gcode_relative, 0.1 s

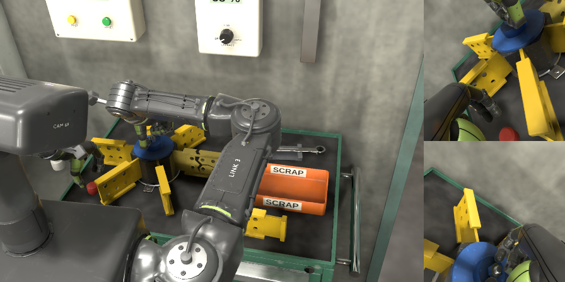R 527 4 1065, 1 1 -100, 98 -20 1, 12, tips 18 28 107, 17 67 108, 7 44 74, -10 40 65, -21 39 59. L 433 149 1016, 1 0 -100, -97 24 -1, 42, tips 15 -18 124, 24 -76 125, 6 -75 125, -10 -40 66, -22 -39 59. Base. Camera -324 -349 1762, 77 18 -62, 18 -98 -6

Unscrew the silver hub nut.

T1 G91 G1 X-0.1 Y0.8 Z-0.3 A-0.1 B0.3 C-11.7 S12.4
T2 G91 G1 X0.0 Y0.0 Z0.0 A0.0 B0.0 C0.0 S42.2
